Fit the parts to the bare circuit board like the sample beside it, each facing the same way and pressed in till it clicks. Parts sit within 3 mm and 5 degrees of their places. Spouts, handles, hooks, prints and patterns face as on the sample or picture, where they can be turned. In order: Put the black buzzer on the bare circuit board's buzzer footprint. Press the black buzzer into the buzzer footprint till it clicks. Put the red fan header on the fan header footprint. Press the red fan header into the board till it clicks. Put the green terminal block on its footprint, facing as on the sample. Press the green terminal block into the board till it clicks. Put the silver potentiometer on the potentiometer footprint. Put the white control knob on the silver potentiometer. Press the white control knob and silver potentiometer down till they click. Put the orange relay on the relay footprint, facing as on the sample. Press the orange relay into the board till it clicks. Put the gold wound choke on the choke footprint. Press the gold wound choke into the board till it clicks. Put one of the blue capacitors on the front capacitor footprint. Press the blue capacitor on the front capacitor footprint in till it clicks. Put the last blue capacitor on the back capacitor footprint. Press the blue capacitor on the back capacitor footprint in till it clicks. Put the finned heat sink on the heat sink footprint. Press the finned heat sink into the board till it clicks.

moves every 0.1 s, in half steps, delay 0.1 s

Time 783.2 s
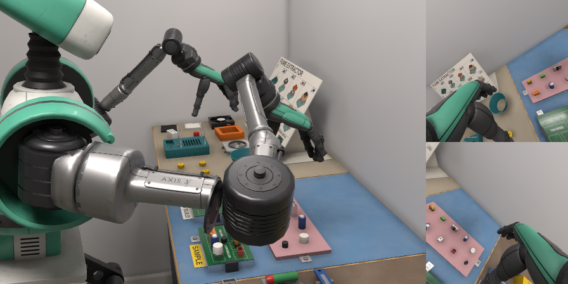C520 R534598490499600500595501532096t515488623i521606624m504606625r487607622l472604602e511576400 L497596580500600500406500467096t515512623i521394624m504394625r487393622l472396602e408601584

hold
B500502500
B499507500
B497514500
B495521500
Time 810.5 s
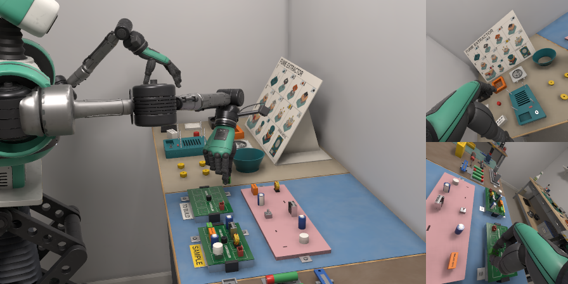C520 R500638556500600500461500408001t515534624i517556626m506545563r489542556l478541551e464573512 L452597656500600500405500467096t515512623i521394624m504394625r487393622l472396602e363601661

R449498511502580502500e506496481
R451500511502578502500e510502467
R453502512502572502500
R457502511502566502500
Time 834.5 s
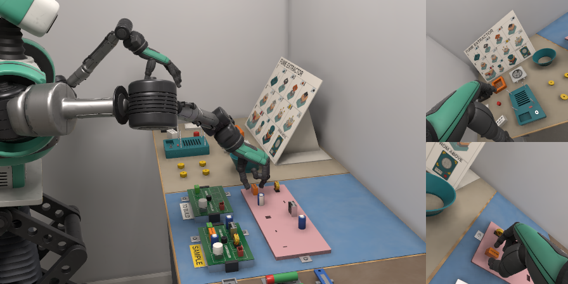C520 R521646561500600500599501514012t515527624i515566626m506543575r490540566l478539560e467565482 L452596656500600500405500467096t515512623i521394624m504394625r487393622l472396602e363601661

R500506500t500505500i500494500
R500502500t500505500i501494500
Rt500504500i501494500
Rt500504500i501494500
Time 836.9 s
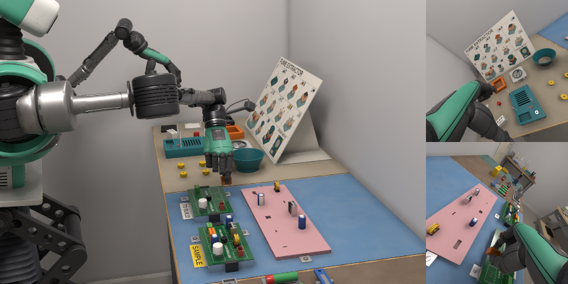C520 R501638556500600500512499401002t515534624i516557625m507545563r490543556l478542551e466567507 L452596656500600500405500467096t515512623i521394624m504394625r487393622l472396602e363601661

R467500492500580502500e497506506
R465500492500580500500
R465500490500580500500
R469500490500578500500e505494470
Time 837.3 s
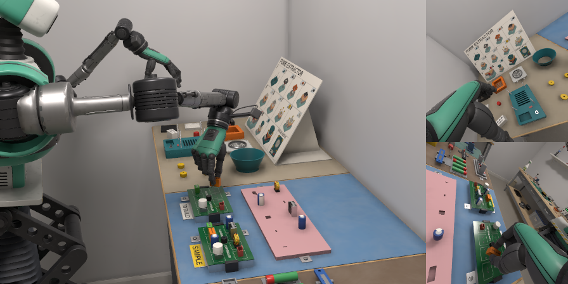C520 R493638554500600499447499415002t515534624i516557625m507545563r490543556l478542550e466569508 L452596656500600500405500467096t515512623i521394624m504394625r487393622l472396602e363601661

R469500490502576502500e506478465
R471498493502572500500e508486455
R473500493502564500500e507496448
R479508494502554500500
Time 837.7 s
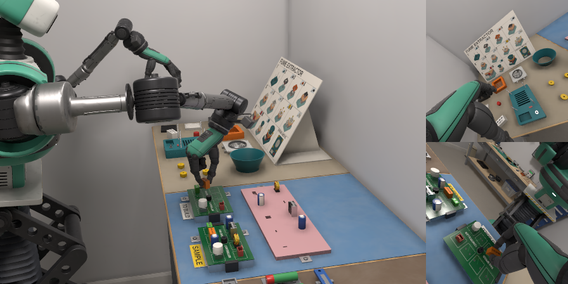C520 R487637552500600499413499451002t515534624i516557625m507545563r490543556l478542550e467567500 L452596656500600500405500467096t515512623i521394624m504394625r487393622l472396602e363601661

R483516493500544502500
R487522496500530502500
R492520499502518500500
hold
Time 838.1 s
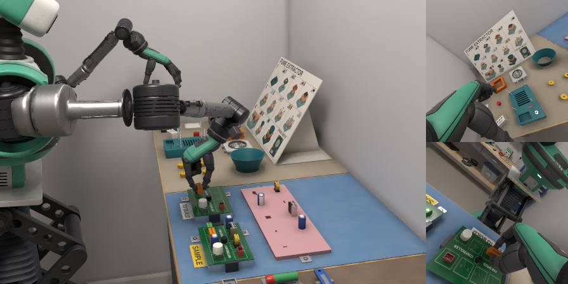C520 R483641551499600499401499483002t515534624i516557625m507545563r490543556l478542550e468569492 L452596656500600500405500467096t515512623i521394624m504394625r487393622l472396602e363601661

R498502500500502500500
hold
hold
R500502498500502500500
R500502498500506498500
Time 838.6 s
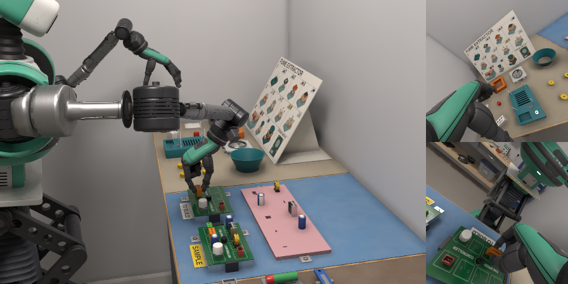C520 R483642551499600499401499486002t515534624i516557625m507545563r490543556l478542550e468569491 L452596656500600500405500467096t515512623i521394624m504394625r487393622l472396602e363601661

R498504498
R500504500
R500506500
R500506500
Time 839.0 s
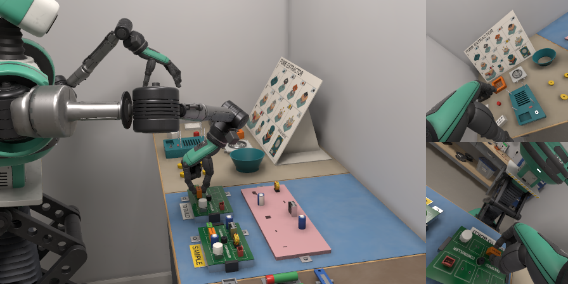C520 R483643551500600500401500488002t515534624i516557625m507545563r490543556l478542550e468570490 L452596656500600500405500467096t515512623i521394624m504394625r487393622l472396602e363601661

R500506498
R500504500
R500502500
hold
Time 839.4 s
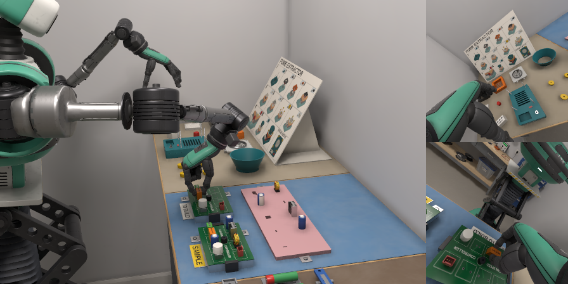C520 R483644551500600500401500488002t515535624i516557625m507545563r490543556l478542550e468570490 L452596656500600500405500467096t515512623i521394624m504394625r487393622l472396602e363601661

hold
Rt501506498i501494498
R500498500t500499500i500499500
Ri500501500
R500498500t500498500i500501500
R500496500t500498500i500502500
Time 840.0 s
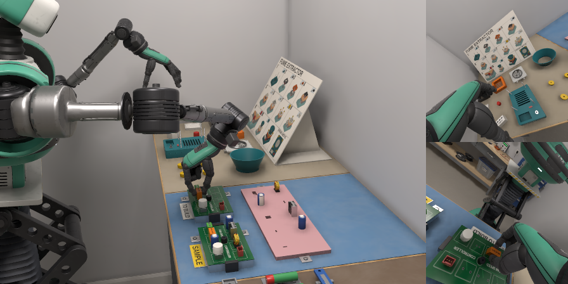C520 R483644551500600500401500488004t515533624i516559626m507545563r490543556l478542550e468570490 L452596656500600500405500467096t515512623i521394624m504394625r487393622l472396602e363601661

R498492500t500497500i499503500
R498480500i499503500
R494470499i499503500m500499503r500498502l500499502
R482478497500496502500m500500504r500499504l500499503
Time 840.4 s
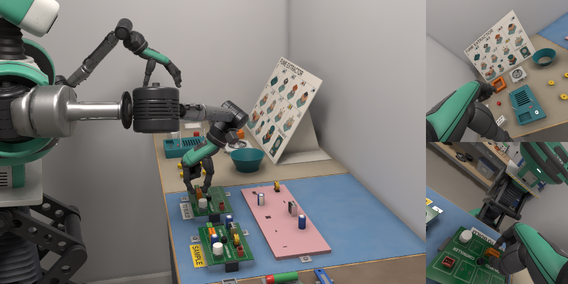C520 R482642551500600500401500488008t515530624i516562626m507545563r490543556l478542550e468569489 L452596656500600500405500467096t515512623i521394624m504394625r487393622l472396602e363601661

R472494495500492502500m500497506r500498507l501498506
R480504496500494500500i500501500m500500507l501499503
R492510499r500500504
R498514500m500501504r500500502l500500502
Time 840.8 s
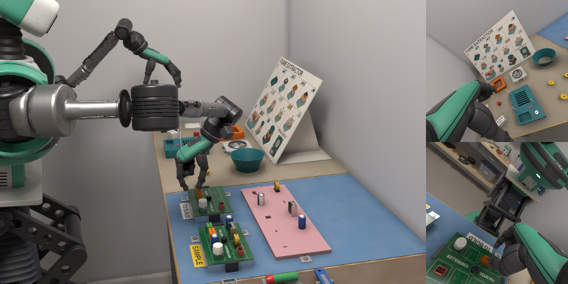C520 R478640550500600499401500484008t515530624i515564626m507542569r490541562l478540556e468568487 L452596656500600500405500467096t515512623i521394624m504394625r487393622l472396602e363601661

R500518498r500500502
R500524498m500500502
R498528498r500499501l500500502
R498528498t499498501r500499501
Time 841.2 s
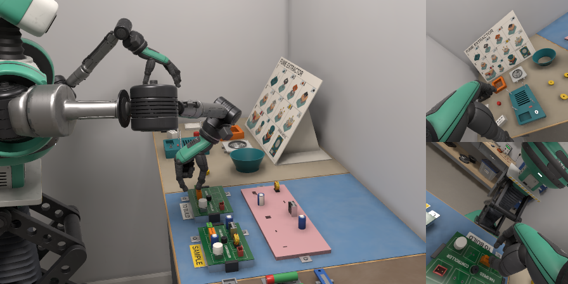C520 R478640550501600500401501484008t515530624i515564626m507543573r490541564l478540557e468568487 L451596656500600500405501467096t515512623i521394624m504394625r487393622l472396602e363601661

hold
Rl501499501
Rt498497502
R498524498t498496502
R498510498
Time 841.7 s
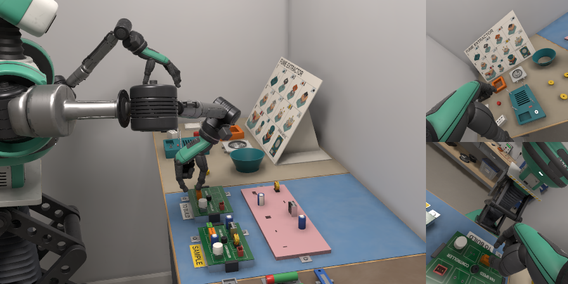C520 R478641550502600500401502485008t516531624i515564626m507544574r490540566l479539560e468568487 L451596656500600500405501467096t515512623i521394624m504394625r487393622l472396602e363601660

R498496498499498506500t498494502i500501500
R504490499499494504500t498494501
R510488502502488502500
R513486504502476502500t500501499
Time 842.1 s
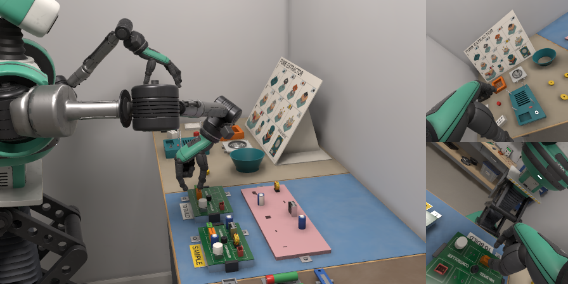C520 R479639550500600499402500481014t514525626i515565626m507544574r490540566l479539560e468568487 L452597656500600500405500467096t515512623i521394624m504394625r487393622l472396602e363601661

R521488506500466502500t501503499
R529494507498456500500
R535500508498446498500
R541500510500436500500
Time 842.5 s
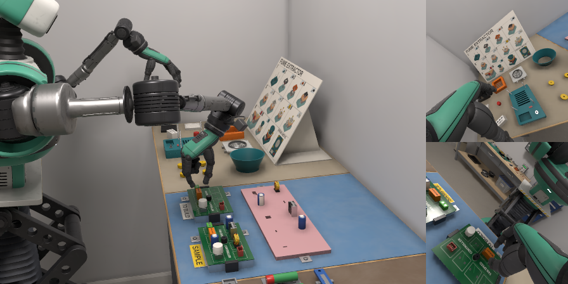C520 R484638551499600499411499454012t515528625i515565626m507544574r490540566l479539560e468567495 L452596656500600500405500467096t515512623i521394624m504394625r487393622l472396602e363601661

R545498510500430500500
R547500511500426498500
R549500511500424498500
R551500511500422498500e491486537
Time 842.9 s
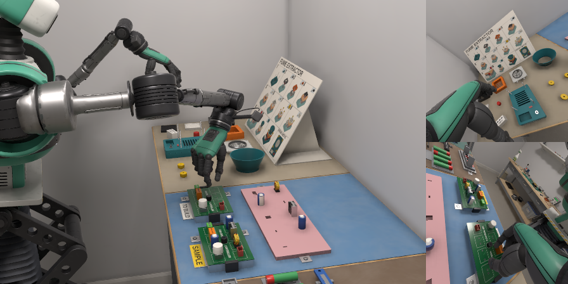C520 R494638554499600500446499416012t515528625i515565626m507544574r490540566l479539560e466567507 L452596656500600500405500467096t515512623i521394624m504394625r487393622l472396602e363601661

R551500511500422498500e493480527
R551500509500422498500
R551500509500422498500
R551500511500422498500
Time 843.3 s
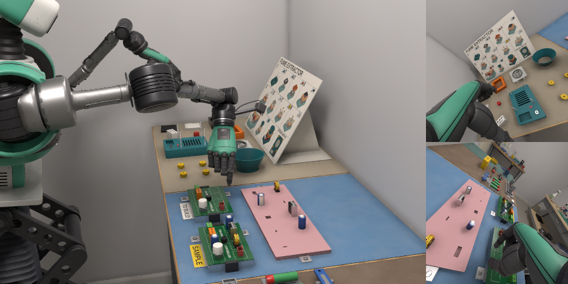C520 R504638556499600500494500400012t515528625i515565626m507544574r490540566l479539560e464564513 L452596656500600500405500467096t515512623i521394624m504394625r487393622l472396602e363601661

R551500511500422498500
R549500511500422498500e508490467
R551500511502422498500e510494457
R551502511502422498500
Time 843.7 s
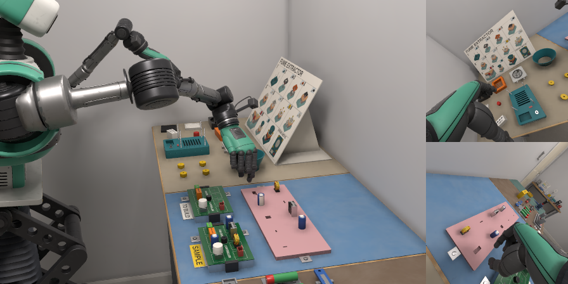C520 R516638559499600499556500417012t515528625i515565626m507544574r490540566l479539560e465561509 L452596656500600500405500467096t515512623i521394624m504394625r487393622l472396602e363601661

R551500509502422498500
R547500511502424498500
R545498510502426498500
R543500510502432500500
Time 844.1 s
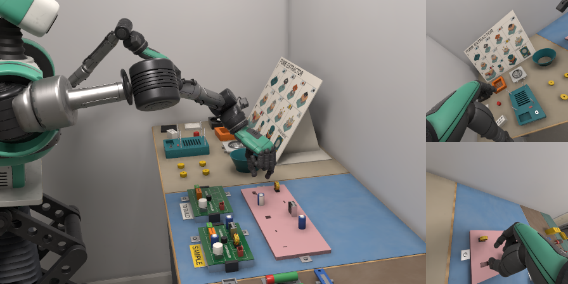C520 R527638561499600499592500461012t515528625i515565626m507544574r490540566l479539560e467559501 L452596656500600500405500467096t515512623i521394624m504394625r487393622l472396602e363601661

R539502507502440500500
R531508506502450498500
R526512505502460498500
R517516505502472500500
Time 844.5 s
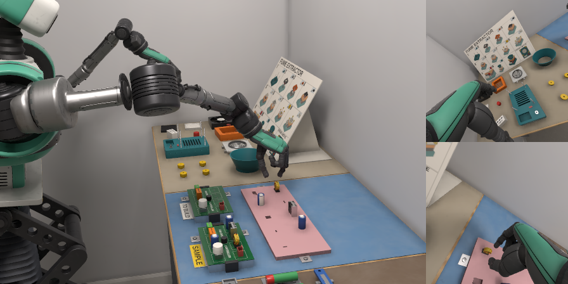C520 R535639563499600499600501502012t515528625i515565626m507544574r490540566l479539560e467561494 L452596656500600500405500467096t515512623i521394624m504394625r487393622l472396602e363601661

R512516502502482500500
hold
R500502500502498498500
hold
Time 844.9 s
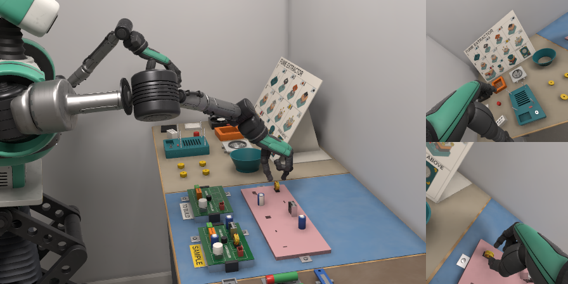C520 R537642564499600499599501514012t515528625i515565626m507544574r490540566l479539560e468563493 L452596656500600500405500467096t515512623i521394624m504394625r487393622l472396602e363601661

hold
R500510500
R500520498
R498524500500498502500
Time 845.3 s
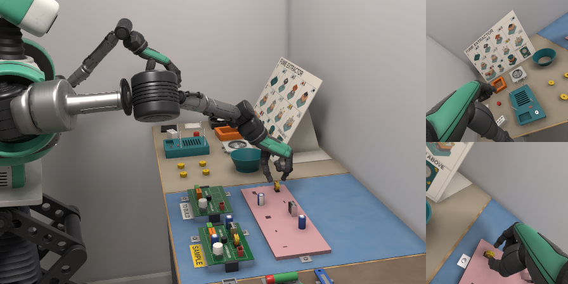C520 R537643564500600500599500514012t515528625i515565626m507544574r490540566l479539560e468564493 L452596656500600500405500467096t515512623i521394624m504394625r487393622l472396602e363601661

R498520500t500503500i500496500
R498514500500500500500t500505500i500494500
R500508500t500505500i500494500
Rt500505500i500493500
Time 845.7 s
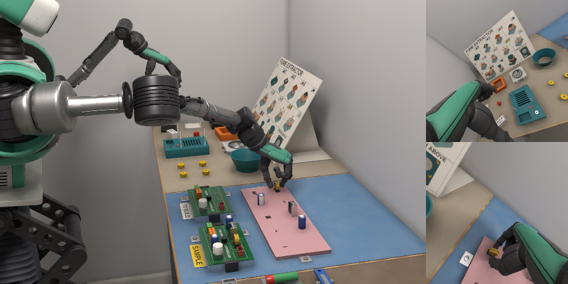C520 R537647564499600500599501514006t515531625i515561626m507544574r490540566l479539560e468566494 L452596656500600500405500467096t515512623i521394624m504394625r487393622l472396602e363601661

Rt500505500i501494500
Rt500505500i501493500
Rt501503499i501495498
Rt501507498i501491497m500500499r500500499l500500499
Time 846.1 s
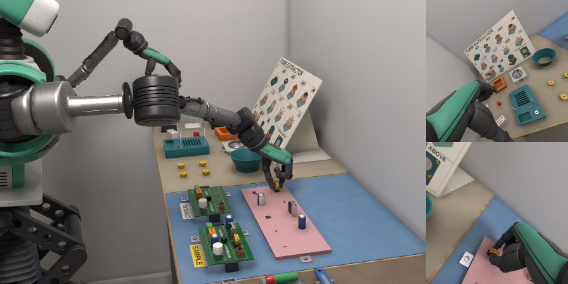C520 R537647564499600500599501514001t515534625i516557627m507544574r490540566l479539560e468566494 L452596656500600500405500467096t515512623i521394624m504394625r487393622l472396602e363601661

R500498498t501511496i502488495m500500497r500500497l500500497
R500484498t501513495i502488495l501500497
R496470499t501514495i502487495m500500497r500500497
R479464492t501513496m500500497r500500497l501501497
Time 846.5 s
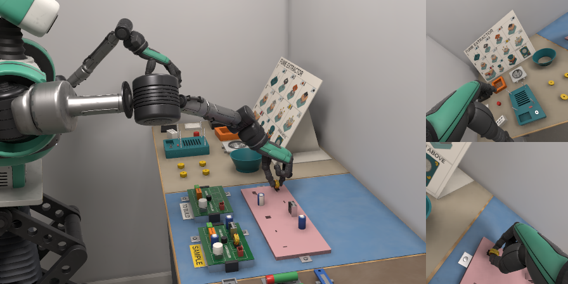C520 R537646563499600500599501514000t515535624i516556626m507544572r490540563l479539557e468566493 L452597656500600500405500467096t515512623i521394624m504394625r487393622l472396602e363601661

R461466481m500500497
R437478468m500500497r500500497l500500498
R416492458m500500497r500501497l500500498
R407500454e486470432
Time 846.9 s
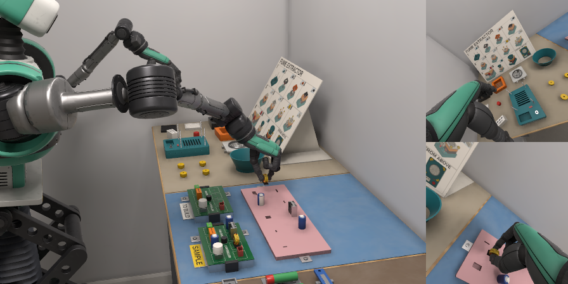C520 R526639558500600500599500514000t515535624i516556626m507544568r490540560l479540554e467559485 L452596656500600500405500467096t515512623i521394624m504394625r487393622l472396602e363601661

R403500454m500500497r500501498l500501498
R403506454500502502500
R409510455
R427512464m500501498r499501499l500501499
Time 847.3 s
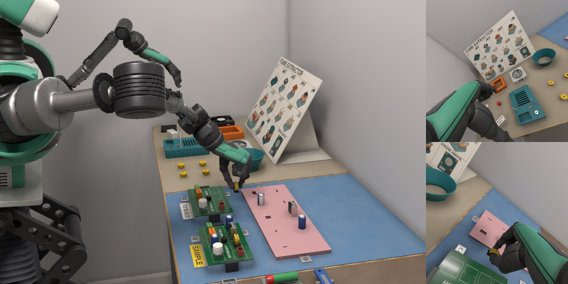C520 R506640548500600500599500513000t515535624i516556626m507544565r491541557l479540552e464554470 L452596656500600500405500467096t515512623i521394624m504394625r487393622l472396602e363601661

R450512475
R474506487e495512483
Rr500502499e499506496
hold
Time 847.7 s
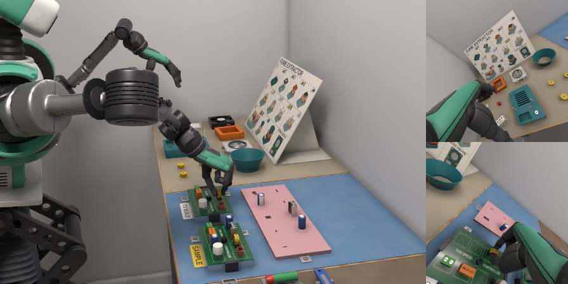C520 R497642543500600500599500513000t515535624i516556626m507545563r490542557l478541551e461556463 L452596656500600500405500467096t515512623i521394624m504394625r487393622l472396602e363601661

R500500500
hold
R500506500
R500510500498502500500
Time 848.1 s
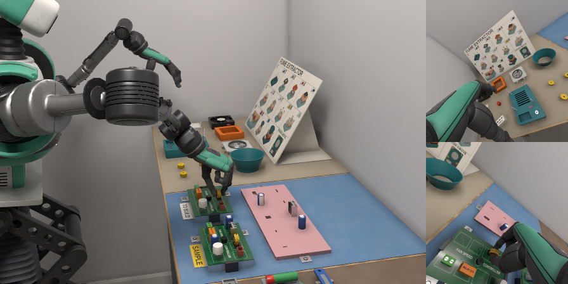C520 R497642543500600500599500513000t515535624i516556626m507545563r490543556l478541551e461556463 L452596656500600500405500467096t515512623i521394624m504394625r487393622l472396602e363601661

R500510500
R500506500
R500504500
R500504500
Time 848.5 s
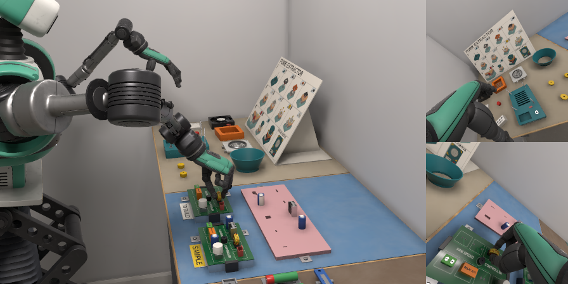C520 R497644543500600499599500513000t515535624i516556626m507545563r490543556l478541551e462557464 L452596656500600500405500467096t515512623i521394624m504394625r487393622l472396602e363601661

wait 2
R500500500t502509497i502490497
Rt501503499i501497499
R498498500t500499500i500501500
Rt500499500
R500496500t500498500i500502500
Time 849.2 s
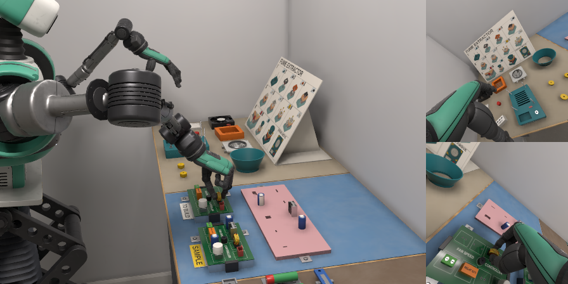C520 R497644543500600499599500513002t515534624i516557626m507545563r490543556l478541551e462557464 L452596656500600500405500467096t515512623i521394624m504394625r487393622l472396602e363601661

R500490500t500498500i500502500
R502476500t500495500i499507500m500500502r500499501l500499501
R506466501t500497500i499506499m500501504r500500503l501498503
R516476501502498500500i499504499m500499507r500499504l500498505
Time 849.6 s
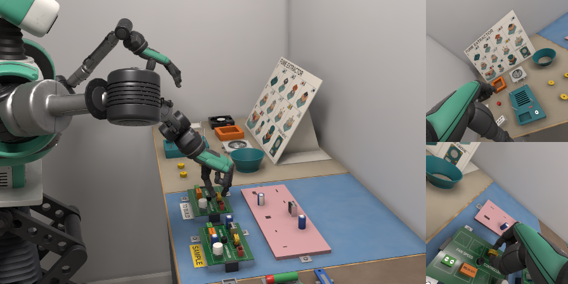C520 R497643543500600499599501513005t515532624i516559626m507545563r490543556l478541551e462556463 L452596656500600500405500467096t515512623i521394624m504394625r487393622l472396602e363601661

R526492503502496500500m499499504r500497505
R520504504500496500500m499498505r500498506l500500502
R508510501m500499504l501500502
R500514500r500501503
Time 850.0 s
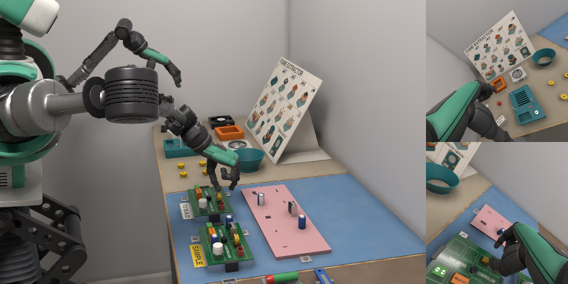C520 R501639544499600499599501515010t515529624i515564625m506544570r490540562l478539556e461555463 L452596656500600500405500467096t515512623i521394624m504394625r487393622l472396602e363601661

R498522498t501501500m500500502r500500502l500500502
R500528498m500501502l500500502
R501532496
hold
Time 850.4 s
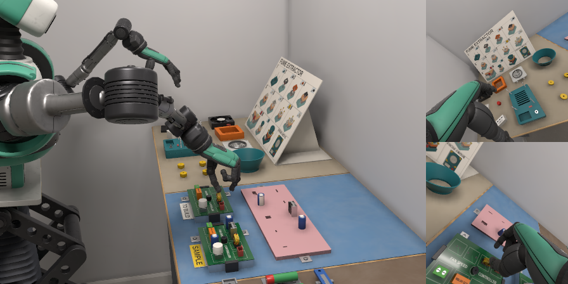C520 R501640544500600500599500515009t513529624i515564625m507543573r490540566l478539558e462555464 L451596656501600500405501467096t515512623i521394624m504394625r487393622l472396602e363601661

R501532494t504501501
hold
hold
R501514494t505500501
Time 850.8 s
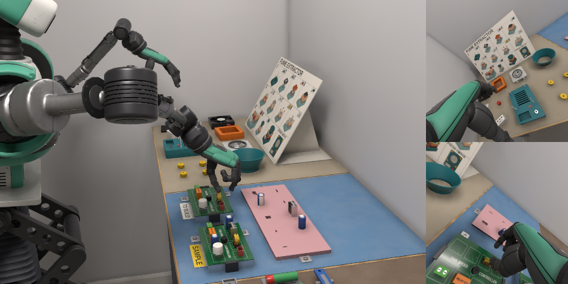C520 R501640544499600500599501515009t513530624i515564625m507544574r490540566l478539559e462556464 L451596656501600500405501467096t515512623i521394624m504394625r487393622l472396602e363601661

R505500495t506495501i500504500
R519492497t505493501
R533488498t503493501
R547486498500502498500t498498500
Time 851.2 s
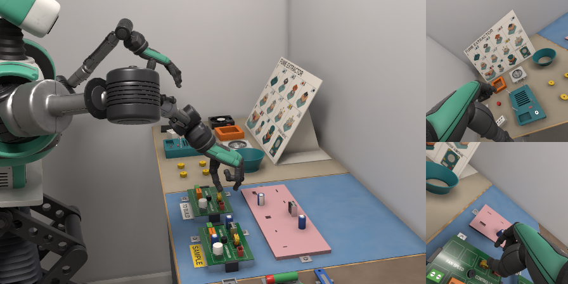C520 R504639544499600499599501515015t519526625i515568625m507544575r490540566l478539559e461555463 L452597656500600500405500467096t515512623i521394624m504394625r487393622l472396602e363601661

R561488499t497500499
R568502496500502500500t497501499
R568514496
R557518498500502498500
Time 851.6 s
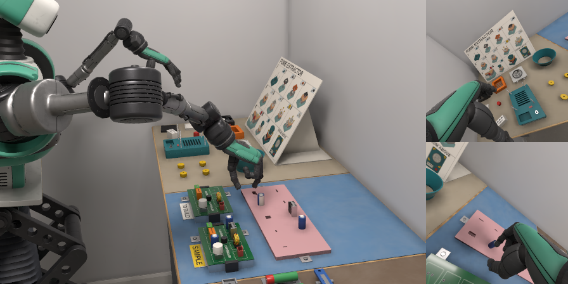C520 R515638543499600499599501514016t516525624i515568625m507544575r490540566l478539559e462556466 L451596656500600500405500467096t515512623i521394624m504394625r487393622l472396602e363601661

R541518499e508508522
R520510500
hold
hold
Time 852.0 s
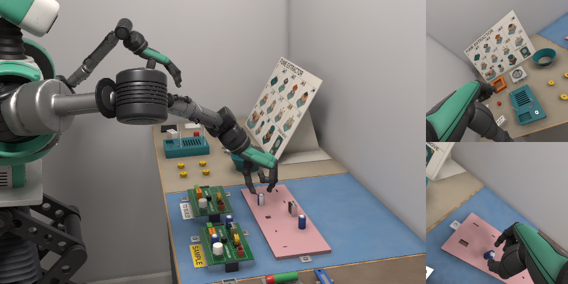C520 R524641544499600499599501513016t516525624i515568625m507544575r490540566l478539559e464558470 L452596656500600500405500467096t515512623i521394624m504394625r487393622l472396602e363601661

hold
R500510498
R498520498
R498522500
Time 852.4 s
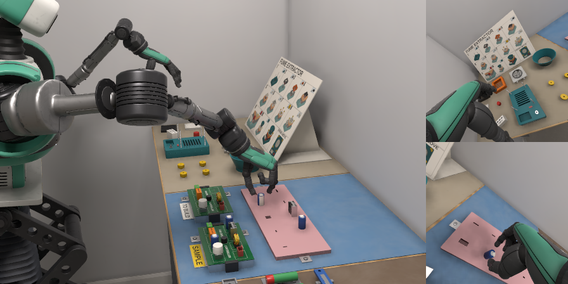C520 R524643543500600499599500513016t516525624i515568625m507544575r490540566l478539559e464558470 L452596656500600500405500467096t515512623i521394624m504394625r487393622l472396602e363601661

R500518500t500502500i500499500
R500512500t500504500i500496500
R500506500
Rt500504500i500496500
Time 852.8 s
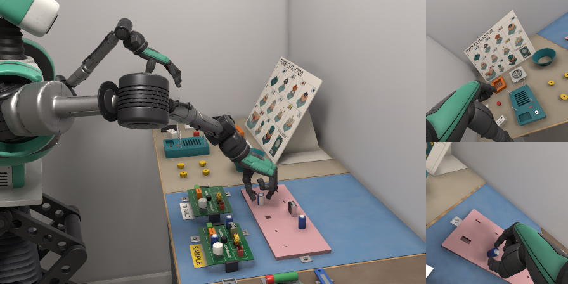C520 R524646543500600499599500513013t516527624i515566625m507544574r490540566l478539559e465560471 L452596656500600500405500467096t515512623i521394624m504394625r487393622l472396602e363601661

Rt499503500i500496500
Rt499503500i500496500
Rt499503500i500496500
Rt500503500i500496500
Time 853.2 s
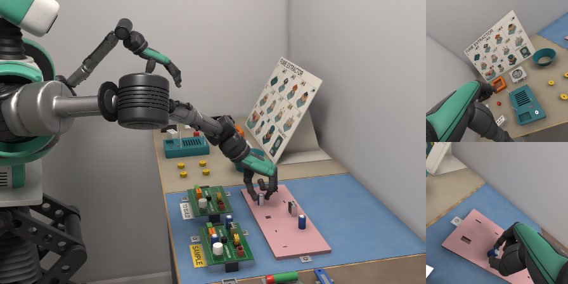C520 R524646543500600499599500513007t515531624i515562625m507544574r490540566l478539559e465560471 L452596656500600500405500467096t515512623i521394624m504394625r487393622l472396602e363601661

R498496500t500501500i500499500
R498478500t501505498i501495498m500500499r500500499
R498456500500504500500t501509497i501491496m500500497r500500497l501500497
R494440499500514500500t501510497i502490497
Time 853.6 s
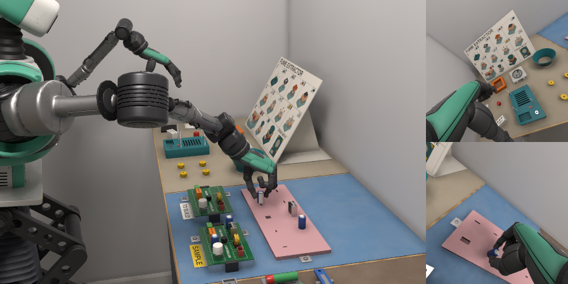C520 R524643543500600499599500512005t515532624i516560625m507544574r490540565l478539559e464559470 L452596656500600500405500467096t515512623i521394624m504394625r487393622l472396602e363601661

R488438500500524500500m500500497r500500497
R484458499500538500500m500500497r500500497l501501498
R478484500500548502500t501510497m500500497l501501498e506486532
R473498501500558502500m500500497r500500497l500500498e509490542
